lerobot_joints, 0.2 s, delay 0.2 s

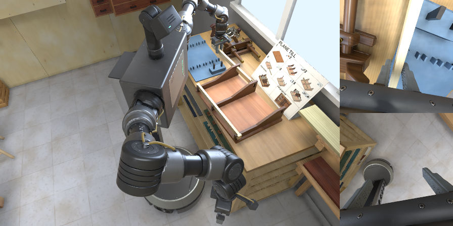R joints -28 133 17 121 -54 22 145, 419 -437 341, 0 0 -100, 0 -100 0, 110. L joints 77 98 -115 85 -53 5 31, 212 726 87, 0 0 -100, -73 -68 0, 24. Torso joints 890. Base. Camera 393 -713 1216, -25 56 -79, 95 30 -9
{"right_j1.pos": -28.4, "right_j2.pos": 133.1, "right_j3.pos": 16.6, "right_j4.pos": 120.8, "right_j5.pos": -54.3, "right_j6.pos": 22.2, "right_j7.pos": 145.3, "right_grip.pos": 100, "left_j1.pos": 77.5, "left_j2.pos": 98.4, "left_j3.pos": -114.6, "left_j4.pos": 84.9, "left_j5.pos": -53.3, "left_j6.pos": 4.8, "left_j7.pos": 30.9, "left_grip.pos": 21, "t1.pos": 890.2, "forward.pos": 0.0, "left.pos": 0.0, "turn_left.pos": 0.0}

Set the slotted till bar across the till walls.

{"right_j1.pos": -28.5, "right_j2.pos": 133.1, "right_j3.pos": 16.7, "right_j4.pos": 120.7, "right_j5.pos": -54.2, "right_j6.pos": 22.2, "right_j7.pos": 145.3, "right_grip.pos": 100, "left_j1.pos": 78.8, "left_j2.pos": 99.6, "left_j3.pos": -125.6, "left_j4.pos": 66.2, "left_j5.pos": -43.9, "left_j6.pos": 26.5, "left_j7.pos": 17.5, "left_grip.pos": 21, "t1.pos": 890.6, "forward.pos": 0.0, "left.pos": 0.0, "turn_left.pos": 0.0}
